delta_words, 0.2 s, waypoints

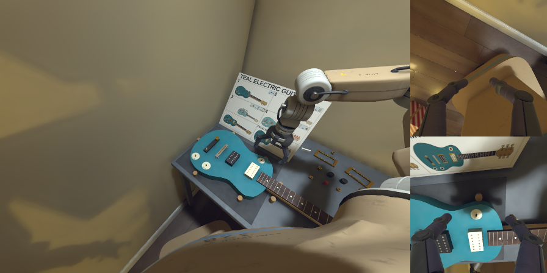R 271 489 333, -2 100 0, 67 1 -74, 102, tips 0 -60 146, 0 59 146. L -321 913 -165, 0 100 0, 22 0 98, 40, tips 0 28 146, 0 -28 147. Base. Head -20 49. Camera 1344, 0 75 66, 100 0 0

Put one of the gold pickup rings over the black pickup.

R right 51 down 4 near 11 cw 1 open 1t500500500i500500500 L right 0 tipaway 0 open 1t500500500i500500500 B500500500
